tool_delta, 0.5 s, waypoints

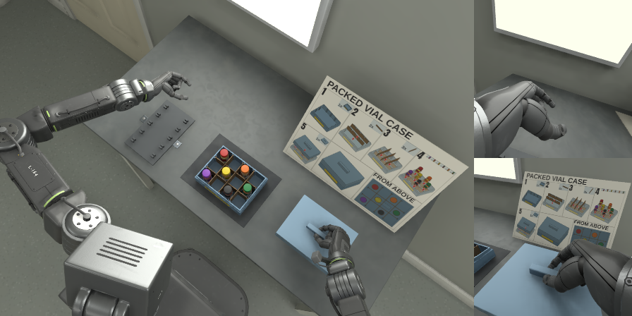R 229 986 168, -41 83 37, 67 0 74, 2, tips 13 28 104, 14 49 105, 6 36 54, -8 34 49, -18 33 45. L -154 951 599, 81 57 -12, -15 0 -99, 22, tips 13 -15 104, 12 -64 105, 5 -36 62, -8 -34 56, -18 -33 50. Base. Camera 1093, 0 93 37, 100 0 0

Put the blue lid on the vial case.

R690476591502500496498t502515495i501484494m500500500r500500501l500500500 L499500499t500500500i500501500m500500500r500500500l500500500 B500500500
